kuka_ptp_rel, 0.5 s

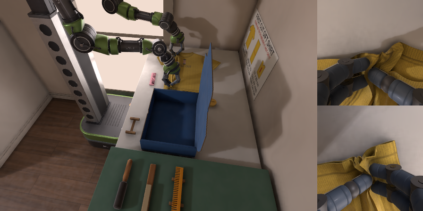R joints -16 4 81 -20 -49 -148, 535 -120 17, 0 0 -100, -99 13 0, 0, tips 0 -6 141, 12 7 144, -12 7 144. L joints -8 0 85 -17 -48 -154, 526 185 17, 0 0 -100, 98 20 0, 0, tips 0 6 142, 12 -9 145, -12 -8 145. Torso joints 739. Base. Camera 625 -883 730, -14 63 -76, 98 19 -2

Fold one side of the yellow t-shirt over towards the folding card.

R: PTP_REL {A1 0.12, A2 -1.03, A3 8.26, A4 1.88, A5 -6.79, A6 -3.07}
L: PTP_REL {A1 -0.04, A2 -0.92, A3 8.11, A4 1.52, A5 -6.91, A6 -2.46}
